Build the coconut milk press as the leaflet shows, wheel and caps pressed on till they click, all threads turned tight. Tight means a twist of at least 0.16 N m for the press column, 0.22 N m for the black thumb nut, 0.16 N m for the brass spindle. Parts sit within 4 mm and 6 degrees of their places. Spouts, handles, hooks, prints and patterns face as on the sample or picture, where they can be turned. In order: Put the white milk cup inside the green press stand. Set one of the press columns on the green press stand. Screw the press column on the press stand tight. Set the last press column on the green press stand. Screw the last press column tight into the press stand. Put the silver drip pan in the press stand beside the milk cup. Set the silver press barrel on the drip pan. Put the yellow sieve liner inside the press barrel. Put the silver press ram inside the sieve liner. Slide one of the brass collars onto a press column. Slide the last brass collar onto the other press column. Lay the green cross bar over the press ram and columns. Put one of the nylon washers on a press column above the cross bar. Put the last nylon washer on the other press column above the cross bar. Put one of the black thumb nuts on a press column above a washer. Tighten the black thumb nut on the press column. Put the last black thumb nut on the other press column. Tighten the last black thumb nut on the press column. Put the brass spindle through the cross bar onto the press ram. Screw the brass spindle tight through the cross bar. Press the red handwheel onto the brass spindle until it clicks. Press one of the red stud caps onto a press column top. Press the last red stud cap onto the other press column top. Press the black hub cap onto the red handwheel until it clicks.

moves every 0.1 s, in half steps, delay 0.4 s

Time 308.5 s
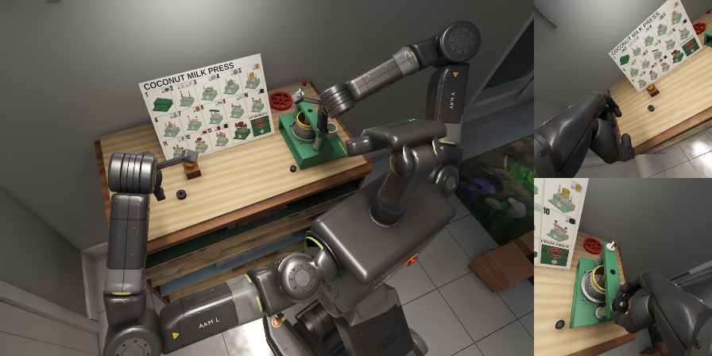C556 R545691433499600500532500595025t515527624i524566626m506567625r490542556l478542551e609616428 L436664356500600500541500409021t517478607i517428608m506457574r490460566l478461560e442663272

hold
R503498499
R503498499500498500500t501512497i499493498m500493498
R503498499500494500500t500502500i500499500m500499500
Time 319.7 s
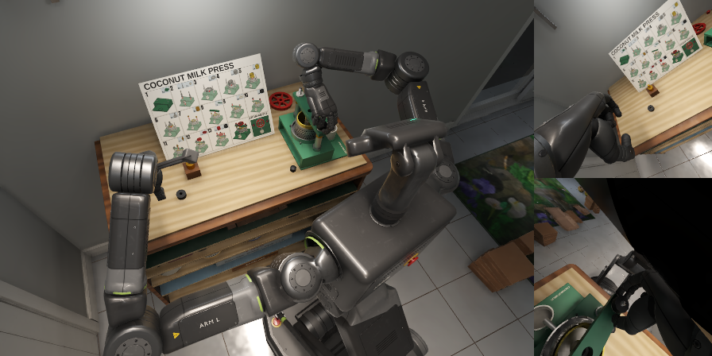C556 R545691433500600500554500416035t515522624i524571625m506572626r490540566l479539559e603653448 L437663356500600500541500409021t517478607i517428608m506457574r490460566l478461560e442663272

R504500500500560500500t501505499i499499500m500497499
R504500500500588500500t502513497i499495499m500495497r500500498l500501498e574496498
R503500502502606501500t502521494i499491498m500492496r500500497l501500497
R504498500501610503500t503523493i499490497m500490496
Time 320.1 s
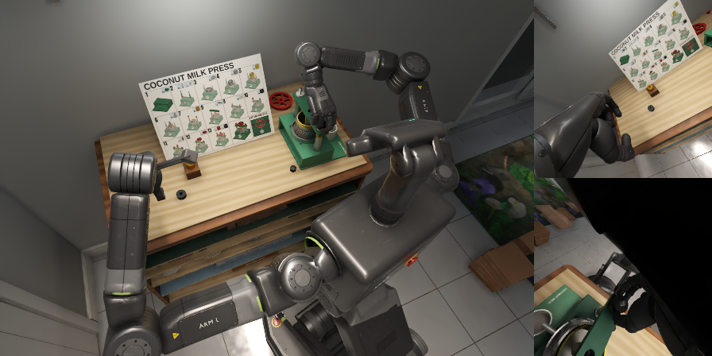C556 R545691433501600500542500409028t514524625i524568625m506567626r490540566l479539559e606653448 L436663356500600500541500409021t517478607i517428608m506457574r490460566l478461560e442663272

R505498499499610502500r500500497l501500498e603500480
R505498499499610502500r500500497l501500498
R504498498500608500500l500500498
R504498498500608500500r500500497l500500498e576490466
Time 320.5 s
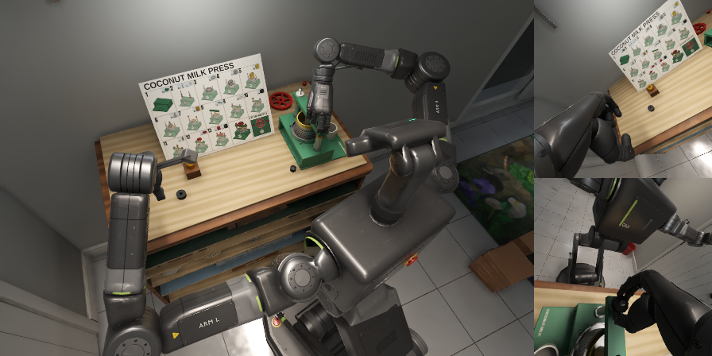C556 R545691433501600501481501402026t514526624i524568625m506566625r490540564l479539557e618653447 L436663356500600500541500409021t517478607i517428608m506457574r490460566l478461560e442663272

R502496497502604501500e563478465
R502496497501594503500t504521494r500501497l500501498e545472468
R502498497501588503500
R500498496500588500500
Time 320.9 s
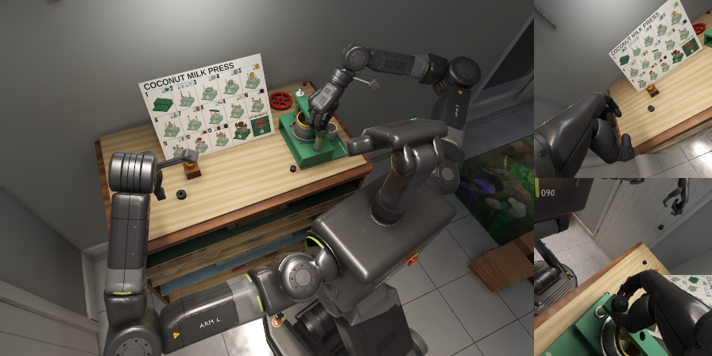C556 R546691433501600500411501454025t514527624i524567625m506566625r490540561l479539555e642652440 L437663356500600500541500409021t517478607i517428608m506457574r490460566l478461560e442663272

R500498496500590500500i498490498m499489496r500501498l500501498
R500498496501590498500e467444492
R499498497503594499500
R499498497503596499500t505521494i499489497r499501499l500501500e425422492
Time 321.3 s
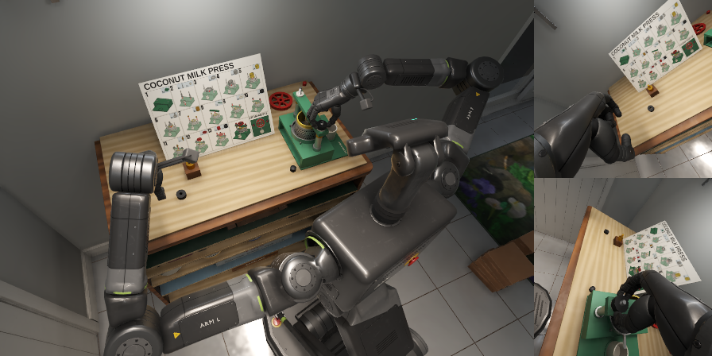C556 R546691433500600499402500521025t514527624i524567625m506567625r490541558l479540553e648646435 L437663356500600500541500409021t517478607i517428608m506457574r490460566l478461560e442663272

R499498497501602498500
R498498499501610498500e385416482
R498498499501610498500
R498498499501606498500e387446474
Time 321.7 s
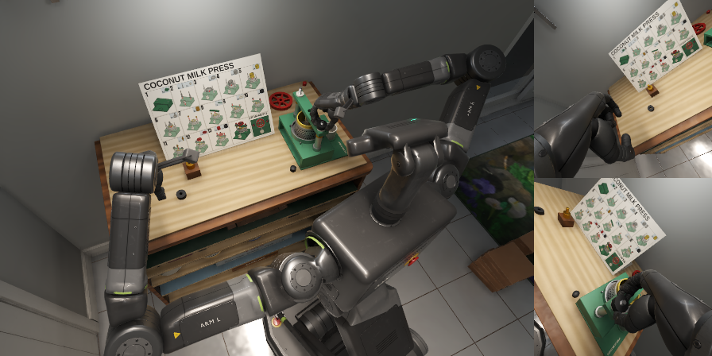C556 R546691433500600499431500572025t514527624i523568625m505566625r490542556l478541551e642637434 L437663356500600500541500409021t517478607i517428608m506457574r490460566l478461560e442663272

R497498501501596498500
R497498501501574498500
R499498502501540498500
hold
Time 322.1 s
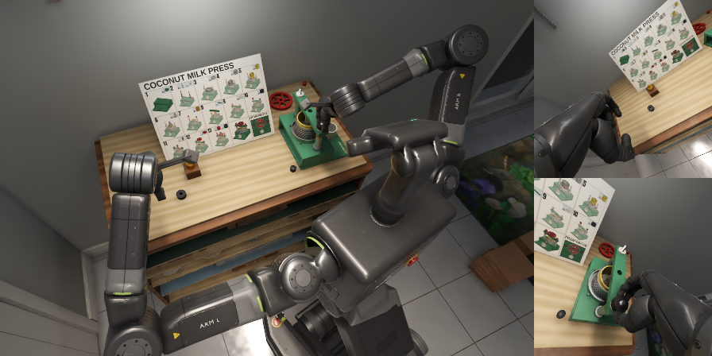C556 R546691432500600499503501600025t515527624i524568625m505566625r490542556l478542551e621621431 L437663355500600500541500409021t517478607i517428608m506457574r490460566l478461560e442663272

hold
R499496502500496500500t503519495i499490498m501491497r500501500
R499498502500490500500t501509498i499496499m500496499
R499498502500474500500t500499500i500500499m499500500r500499500
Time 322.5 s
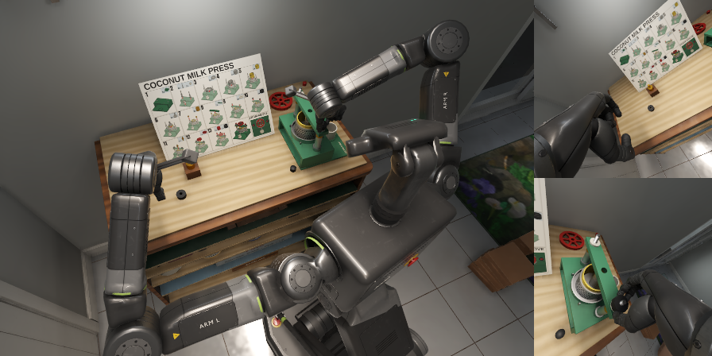C556 R546691432500600500546500589025t515527624i524568625m505566625r490542556l478542551e605616428 L437663355500600500541500409021t517478607i517428608m506457574r490460566l478461560e442663272

R499498502500456500500i500501500m499501500r500499500
R501498503500428500500t500498500i500501500m500502500e566518511
R502498501500402500500t500498500i500502500m501502500
R504498500499392502500t500496500i500503500m500503500e612556523
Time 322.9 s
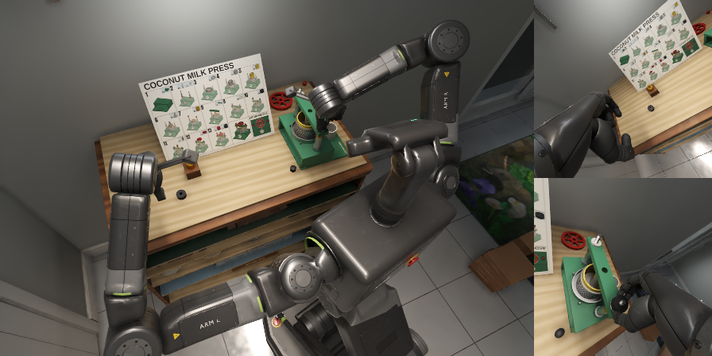C556 R546691432500600500541500591026t515527624i523569625m506567626r490543556l478542551e606616428 L437663355500600500541500409021t517478607i517428608m506457574r490460566l478461560e442663272

R504498500499392502500t500497500m500502499
R503500502502396501500i500501500
R502500501502398501500i500499500m501501500r500499502l501498502e587576506
R501500503500404500500i500499500r500499506l500499503
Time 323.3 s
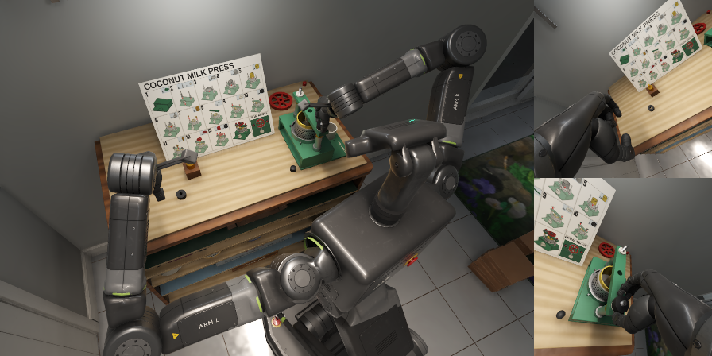C556 R545691432500600499473501596032t515524624i524571625m505570626r490542556l478542551e626624433 L437663355500600500541500409021t517478607i517428608m506457574r490460566l478461560e442663272

R501498503500410500500l501498505
R501500503499410502500r500499504
R501500503499410502500r500500502l500500503e503558518
R501498503500410500500r500500502l500500502e484566530
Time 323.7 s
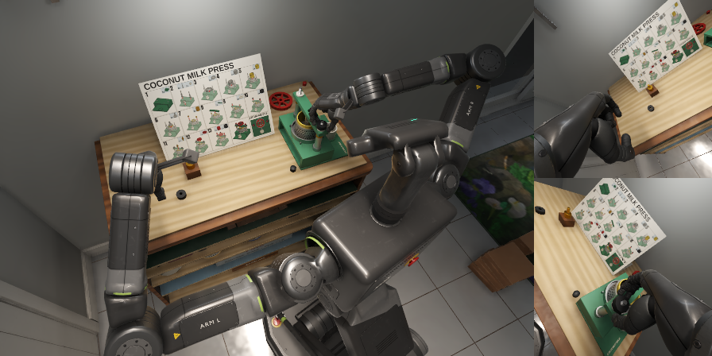C556 R546691432501600500414500552035t515522624i524572625m506572625r490541559l478540553e644640434 L437663355500600500541500409021t517478607i517428608m506457574r490460566l478461560e442663272

R501500503500402500500r500500502e460562536
R501500503500394500500r500500502l500500502
R500500500500390500500r500500502
R500500500500390500500
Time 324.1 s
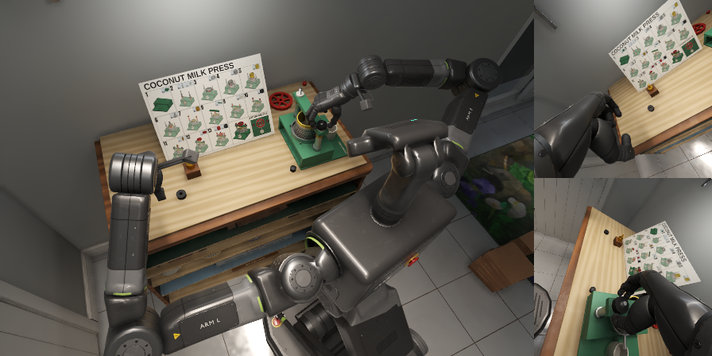C556 R546691432500600500401500488035t515522624i524572625m506572626r490540563l478540557e646653438 L437663355500600500541500409021t517478607i517428608m506457574r490460566l478461560e442663272

R500500500500390500500l501499501e405502527
R500500500500390500500
R500500500500390500500e399488512
R500500500502390501500
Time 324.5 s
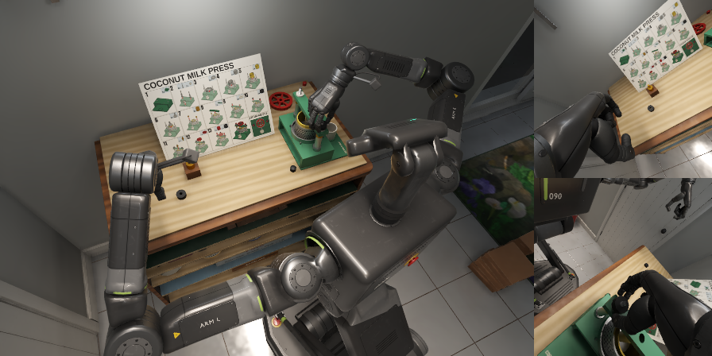C556 R546691433500600500432500427035t515522624i524572625m506572626r490540565l478540559e636658444 L437663356500600500541500409021t517478607i517428608m506457574r490460566l478461560e442663272

R500498500503404499500e424484499
R503500499503420499500e441468493
R504498500503450499500e466464491
hold
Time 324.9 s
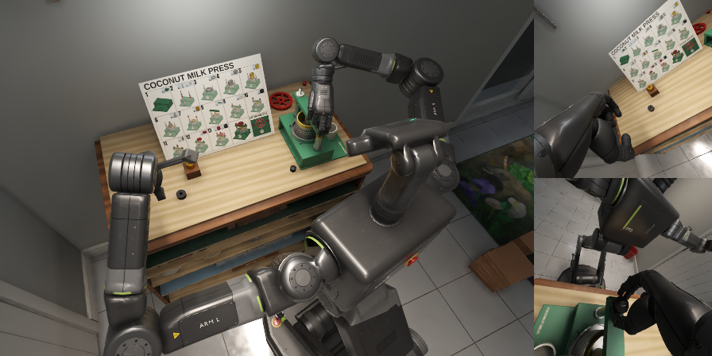C556 R545691433499600499518499402035t515522624i524572625m506572626r490540566l479539560e611658449 L436663356500600500541500409021t517478607i517428608m506457574r490460566l478461560e442663272

R504498500500498500500
hold
Rt500502500i500498500m500497500
R500500500500504500500t500505500i500495500m500494500
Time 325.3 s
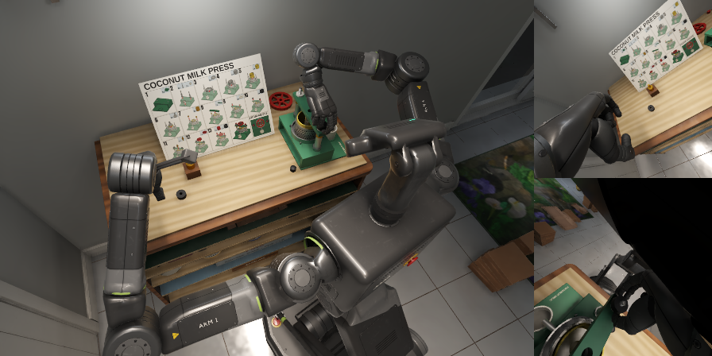C556 R545691433500600500554500416035t515522624i524572625m506572626r490540566l479539560e604653448 L436664355500600500541500409021t517478607i517428608m506457574r490460566l478461560e442663272

R502500501500508500500
R503498502500522500500t500504500i500495500m500494500
R504498500502540501500i500499499m500498499
R504500500502570501500t502511498i499495499m500494498r500500498l500500498e556500501
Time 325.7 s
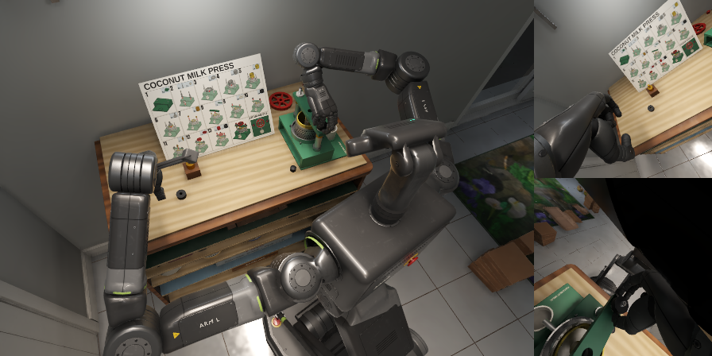C556 R545691433500600500553500415031t515524624i524570625m506569626r490540566l479539560e603653448 L436663356500600500541500409021t517478607i517428608m506457574r490460566l478461560e442663272

R504500500500594500500t503519495i499492498m500491496r500500497
R504498500500608500500t503522493i499490498m500490496l501500497e594498491
R504498500499610502500t503522493i499489497m500489496r500500497l501501497
R504498500499610502500r500500497e602498477
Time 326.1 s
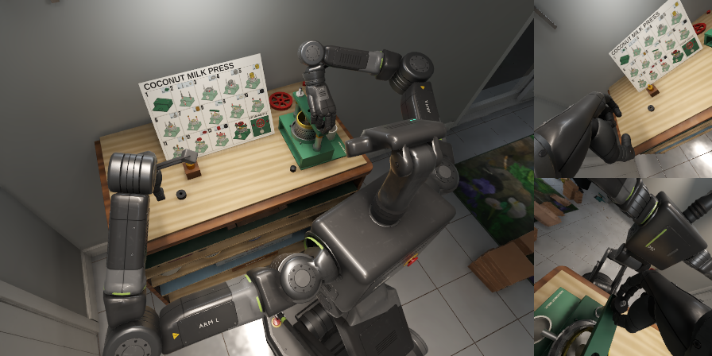C556 R545691433500600501525501403027t514525625i524568625m506567626r490540566l479539559e610653448 L436663355500600500541500409021t517478607i517428608m506457574r490460566l478461560e442663272

R505498499499612502500t504521494i498489497l501500498
R504498498502610501500m499488496r500500497l500500498
R504498498500606500500e572486466
R504498498499600502500r500501497l500500498e557472464
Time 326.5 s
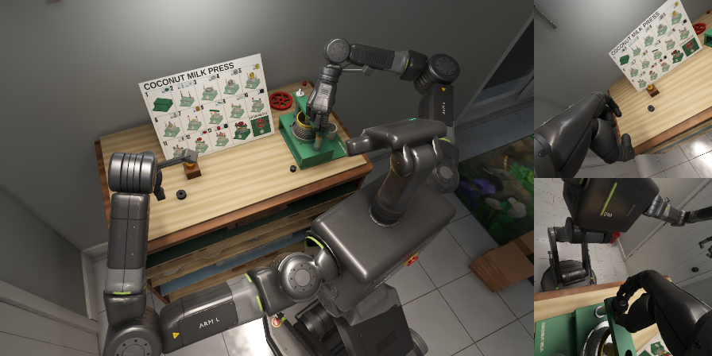C556 R545691433501600500448500415024t514527624i524567625m506566625r490540562l479540556e630653445 L436663356500600500541500409021t517478607i517428608m506457574r490460566l478461560e442663272

R504498498501594503500
R502498497502588501500m500489496r500501498l500501498
R501498498500588500500
R501498498500588500500e482454491
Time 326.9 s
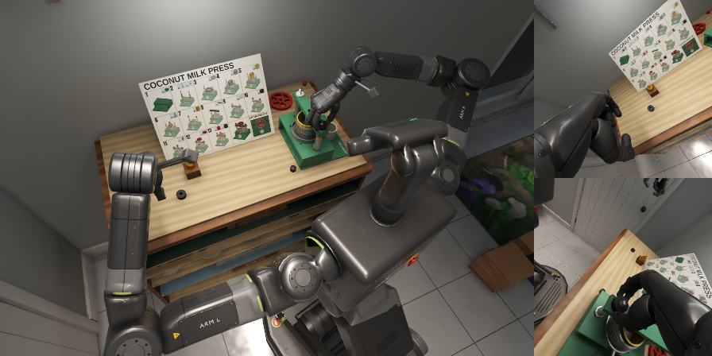C556 R546691433501600500403501477024t514527624i524567625m505566626r490540559l479540553e645650438 L437663356500600500541500409021t517478607i517428608m506457574r490460566l478461560e442663272

R501498498501590498500r500501499l500501499
R499498497501594498500
R499498497501600498500e418420493
R501498498503606499500r499501499
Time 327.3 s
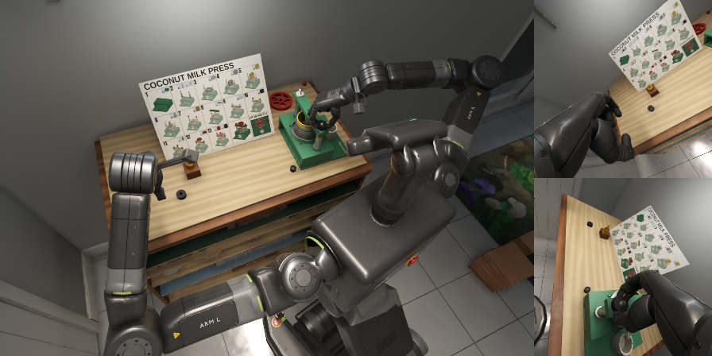C556 R546691433500600499409500541024t514527624i524567625m505566626r490541557l478541552e647643435 L437663356500600500541500409021t517478607i517428608m506457574r490460566l478461560e442663272

R500498500503610499500e385420482
R498498499501612498500
R500498500501602498500e392452475
R500498500501590498500e411460470
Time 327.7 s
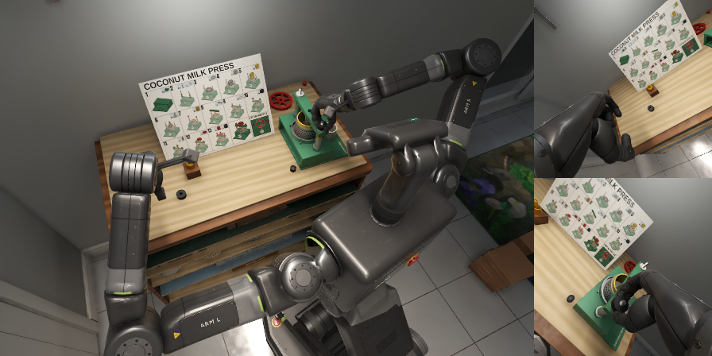C556 R546691432500600499459501591024t515527624i524567625m505566626r490542556l478541551e631628434 L437663356500600500541500409021t517478607i517428608m506457574r490460566l478461560e442663272

R500496500501564498500
R500496500501530498500
R502498501500508500500
hold
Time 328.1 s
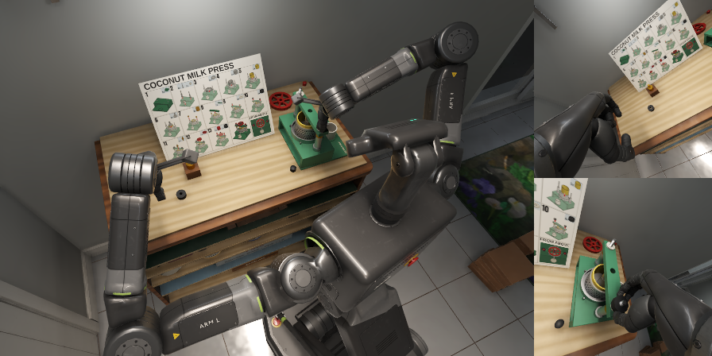C556 R546691432500600500533500594024t515527624i524567625m505566626r490542556l478541551e609617429 L436664355500600500541500409021t517478607i517428608m506457574r490460566l478461560e442663272

hold
hold
hold
R501496503
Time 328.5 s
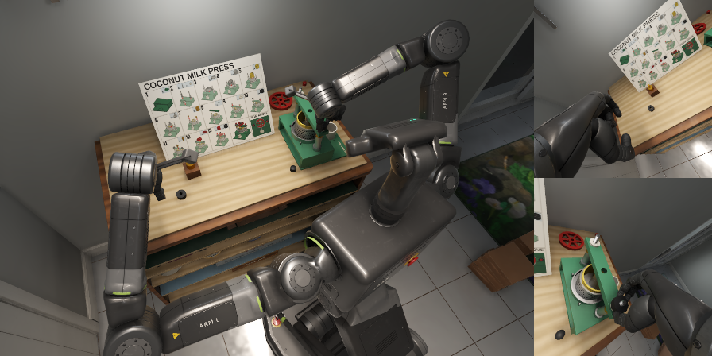C556 R546691432500600500545500589024t515527624i524567625m505566626r490542556l478541551e606616428 L437663355500600500541500409021t517478607i517428608m506457574r490460566l478461560e442663272

hold
Rt504521494i498488497r500501500
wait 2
R501496503500496500500t502511497i499494498m500495498
R501496503500490500500t500501500i501500500m500501500r500499500
R501496503500476500500t500499500i500501500e521498501
R501498503500456500500t500499500i500502500m500502500
R502498501500428500500t500499500i500502500m500502500
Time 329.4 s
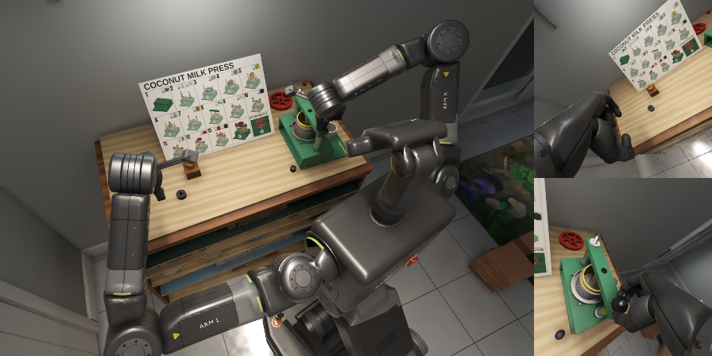C556 R546691432500600500545500589025t515527624i523567626m505565626r490543556l478541551e606616428 L437663355500600500541500409021t517478607i517428608m506457574r490460566l478461560e442663272

R504500500499404502500t500498500i500503500m500503500e597538521
R504500500499392502500t500497500i500504500m501505500r500500503l500500502
R504500500500390500500i500502500r500499504l500499503
R502498501500394500500m501502500r500498508l501498506e604580513
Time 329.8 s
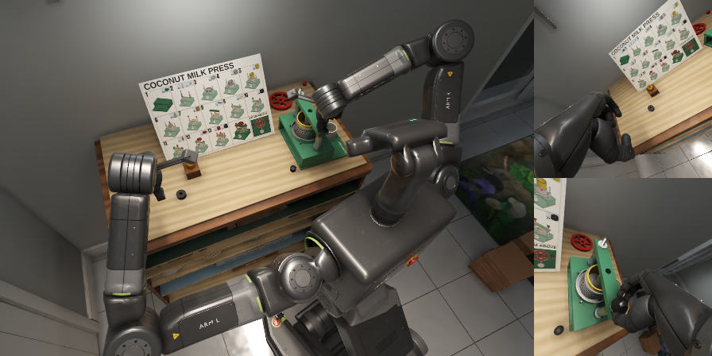C556 R545691433501600500528500596029t515524625i523569626m505567626r490542556l478541551e610616429 L436663355500600500541500409021t517478607i517428608m506457574r490460566l478461560e442663272

R502500501500398500500i500499500r500499506
R501498503499404502500l500500503
R501498503499410502500r500500502l500500502e547556503
R501500503500412500500r500500502l500500502
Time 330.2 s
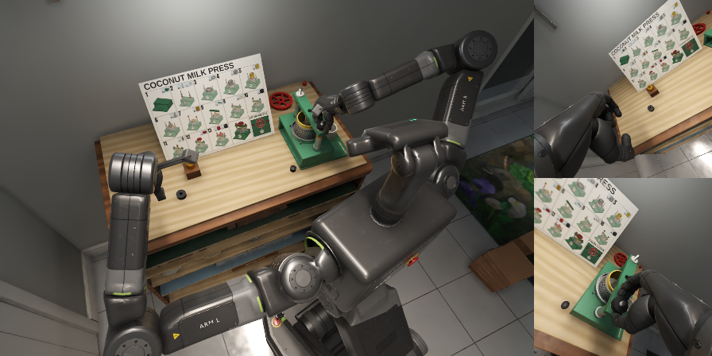C556 R546691432501600500445501584036t515522625i524573626m506573626r490541559l478541553e637632434 L437663355500600500541500409021t517478607i517428608m506457574r490460566l478461560e442663272

R501500503500410500500l501499502e504558521
R501500503500408500500r500500501e485572533
R502500504500400500500e464564537
R501500503500394500500
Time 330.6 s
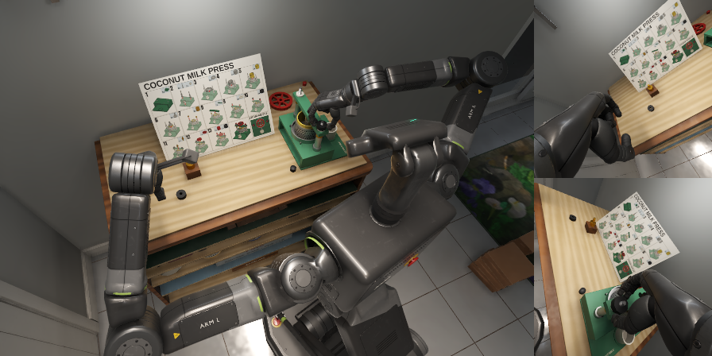C556 R546691433500600500407500536036t515522625i524572626m506573626r490541564l478540557e647643434 L437663355500600500541500409021t517478607i517428608m506457574r490460566l478461560e442663272

R499500502500390500500
R498500499500390500500
R498500499500388500500e405502527
R500500500500390500500
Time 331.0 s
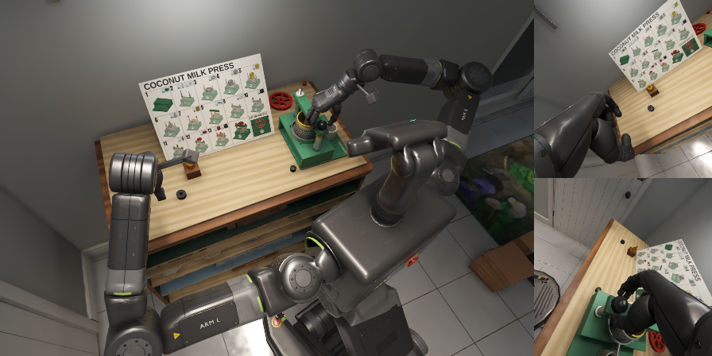C556 R546691433501600500409501459036t515522625i524572626m506572626r490540566l479539559e640657442 L437663355500600500541500409021t517478607i517428608m506457574r490460566l478461560e442663272

R500500500500390500500e402488511
R502500501501392498500
R502498501503404499500e421486499
R503498499503420499500e444468492
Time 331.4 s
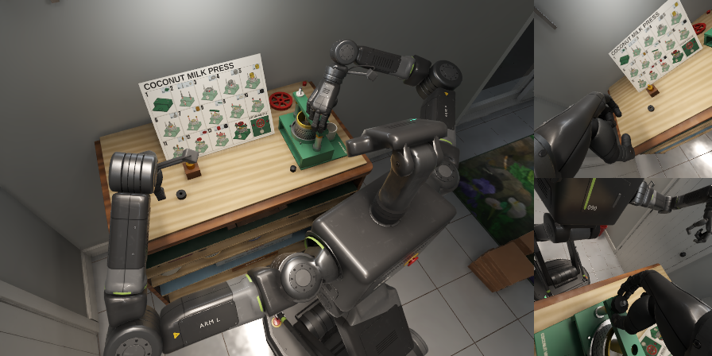C556 R546691433500600500468500405036t515522625i524572626m506572626r490540566l479539559e621659448 L437663356500600500541500409021t517478607i517428608m506457574r490460566l478461560e442663272

R504498500501452498500e468464490
R503498499500484500500
hold
hold
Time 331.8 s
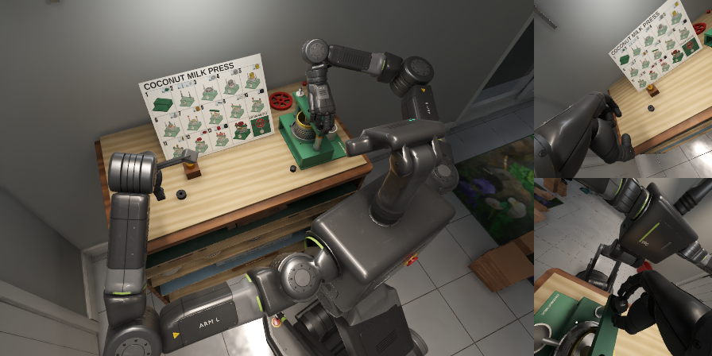C556 R545691433500600500542500409036t515522625i524572626m506572626r490540566l479539559e605655448 L436663356500600500541500409021t517478607i517428608m506457574r490460566l478461560e442663272

hold
hold
hold
R504500498
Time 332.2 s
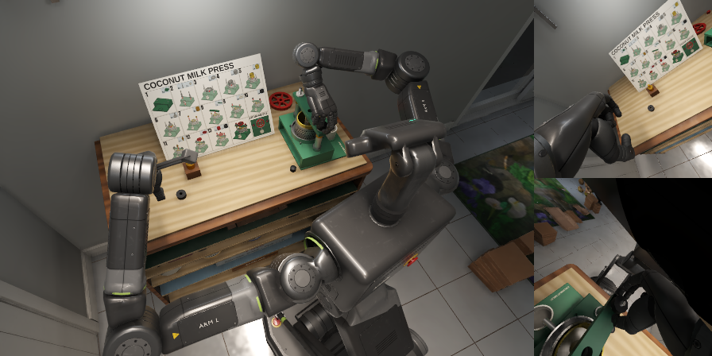C556 R545691433500600500554500416036t515522625i524572626m506572626r490540566l479539559e603653448 L437663356500600500541500409021t517478607i517428608m506457574r490460566l478461560e442663272

hold
R503500499500498500500
hold
hold
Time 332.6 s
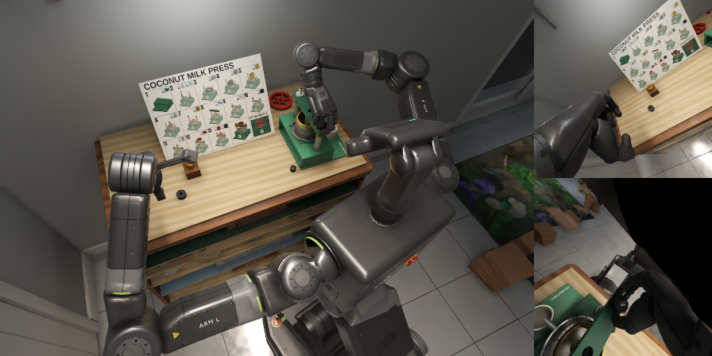C556 R545691433500600500554500416036t515522625i524572626m506572626r490540566l479539559e603653448 L436663355500600500541500409021t517478607i517428608m506457574r490460566l478461560e442663272

R504498500500504500500t500506500i500494500m500494500
R504498500500512500500
R504498500502526501500t500506500i500494500m500493500
R503498502502542501500t500500499i500499499m500496499
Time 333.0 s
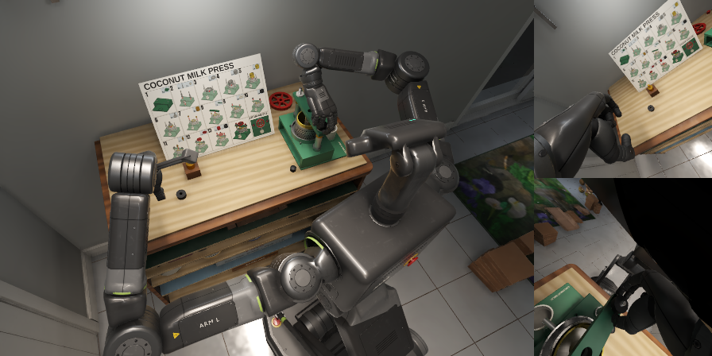C556 R545691433500600500555500416036t515522625i524572626m506572626r490540566l479539559e603653448 L436663356500600500541500409021t517478607i517428608m506457574r490460566l478461560e442663272

R503498502500566500500t502511497i499494498m500494497r500500499l500500499e551500500
R503498502499588502500t503522493i498489496m499490495r500500497l500500498
R503498502499600502500t504530490i498485496m499486494l501500497e587494491
R504498500499600502500r500500497
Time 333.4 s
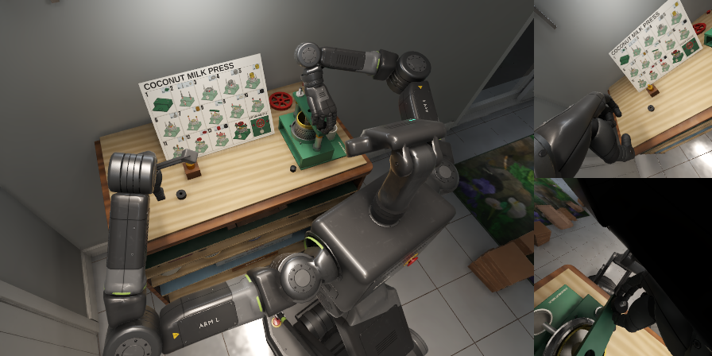C556 R545691433500600501543501410028t514525625i524567626m506567626r490540566l479539559e607653448 L436663355500600500541500409021t517478607i517428608m506457574r490460566l478461560e442663272

R504496500500602500500i498485496r500500497l501501497
R504496500500600500500t505527490e589500476
R503498499501600503500r500500497l500500498
R503496499501600503500r500500497l500500498e578490467
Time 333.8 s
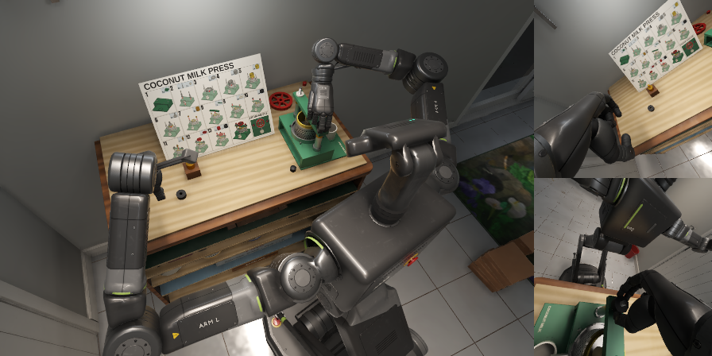C556 R546691433500600500479500402024t514528624i524567625m506566625r490540563l479539557e624653446 L437663356500600500541500409021t517478607i517428608m506457574r490460566l478461560e442663272

R503496499501598503500
R503498499502596501500i498484495r500501497l500501498
R501496498500592500500
R501496498500590500500e513468482
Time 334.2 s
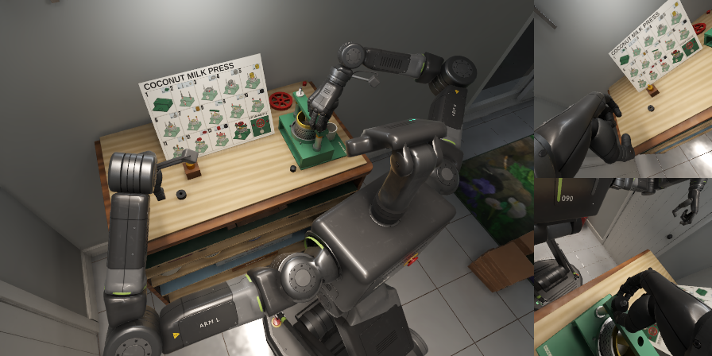C556 R546691433501600500424501434024t514528624i524567625m506566625r490540561l479540555e637653442 L436663355500600500541500409021t517478607i517428608m506457574r490460566l478461560e442663272

R501496498502588501500
R501496498502590501500t507527490r500501499l500501499
R502496501500594500500e455440497
R502496501500598500500
